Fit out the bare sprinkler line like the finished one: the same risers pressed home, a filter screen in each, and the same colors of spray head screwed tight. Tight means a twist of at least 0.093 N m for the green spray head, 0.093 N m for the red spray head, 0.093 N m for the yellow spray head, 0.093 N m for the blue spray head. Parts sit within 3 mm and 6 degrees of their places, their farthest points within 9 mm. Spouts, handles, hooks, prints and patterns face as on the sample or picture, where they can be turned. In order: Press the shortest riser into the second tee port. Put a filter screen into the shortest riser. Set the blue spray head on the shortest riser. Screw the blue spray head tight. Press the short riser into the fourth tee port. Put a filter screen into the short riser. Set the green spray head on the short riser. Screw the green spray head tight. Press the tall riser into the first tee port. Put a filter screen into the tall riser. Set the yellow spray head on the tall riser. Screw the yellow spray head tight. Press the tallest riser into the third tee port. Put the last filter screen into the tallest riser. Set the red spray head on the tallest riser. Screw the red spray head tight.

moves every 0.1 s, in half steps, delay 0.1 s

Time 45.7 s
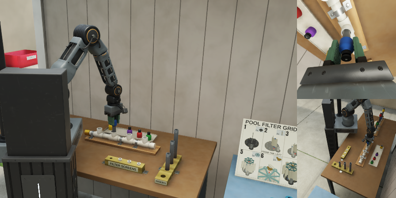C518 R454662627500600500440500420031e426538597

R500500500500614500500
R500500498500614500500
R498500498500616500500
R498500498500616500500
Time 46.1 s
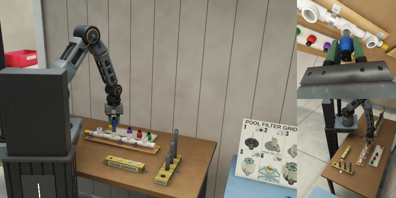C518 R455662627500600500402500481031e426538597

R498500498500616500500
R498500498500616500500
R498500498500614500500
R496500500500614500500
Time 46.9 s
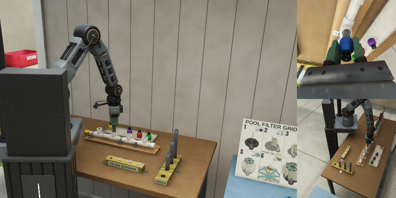C518 R455662627500600500492500600031e426538597

R496500502502616502500
R496500502502616500500
R496500502502616500500
R498500502502614500500
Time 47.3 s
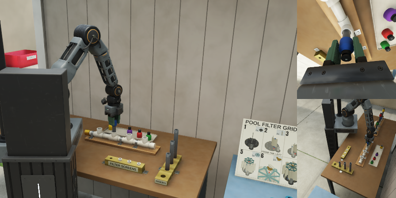C518 R455662627500600500569500573031e426538597

R498500502502614500500
R498500504502616500500
R498500504502616500500
R498500504502608500510
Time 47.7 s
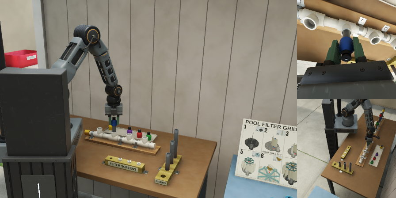C518 R455662627500600500600500498031e426538597

R498500504502570500507
hold
R500500502500504500500
hold
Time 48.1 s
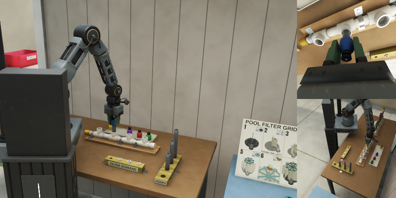C518 R454662627500600500586500449036e426538597

R500500500
R500500500
hold
hold
R500500500500456500500
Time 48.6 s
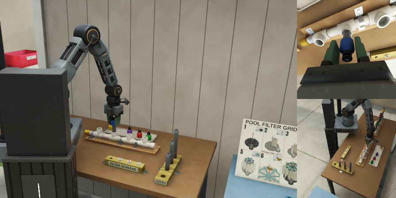C518 R454662627500600500586500449038e426538597

R500500500500410500500
R500500500500390500500
R500500500500390500500
R500500500500390500500
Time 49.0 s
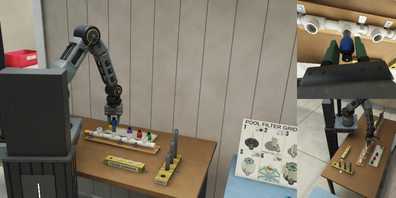C518 R454662627500600500600500507038e426538597

R500500500500388500500
R500500500500388500500
R500498500500388500500
R500498500500390500500
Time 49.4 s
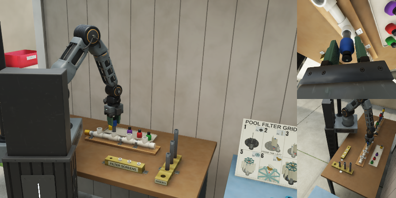C518 R454662627499600500564500577038e426538597

R500500500500390498500
R500500500500388498500
R500500500500388500500
R500500500498390500500
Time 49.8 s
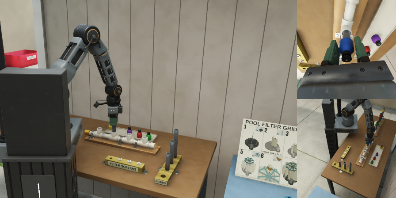C518 R454662627500600500489500599038e426538597

R500500500498390500500
R500500500500388500500
R500500500500388500500
R500500500500390500500
